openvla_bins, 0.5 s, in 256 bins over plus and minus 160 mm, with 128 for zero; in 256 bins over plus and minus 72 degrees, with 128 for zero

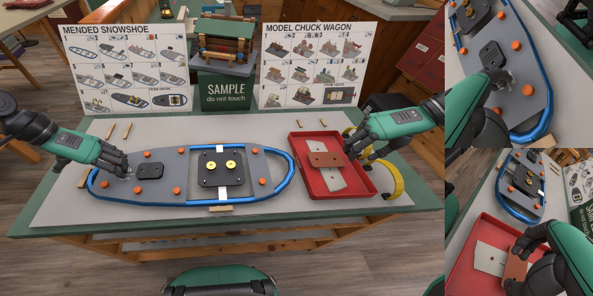R 351 19 436, -3 63 78, -99 -11 5, 34, tips 15 22 124, 24 71 125, 6 71 125, -10 40 66, -21 39 59. L -345 68 461, -24 62 75, -97 -10 -23, 96, tips 15 29 114, 21 -122 114, 4 -123 115, -13 -123 111, -29 -119 90. Base. Head -3 43. Camera 1279, 1 -63 -78

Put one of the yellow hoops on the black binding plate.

192 139 115 128 120 118 90 128 128 128 128 128 128 128 128 128 128 128 128 128 128 128 128 128 128 128 128 128 255 128 128 128 128 128 128 128 128 128 128 128 128 128 128 128 128 128 128 128 128
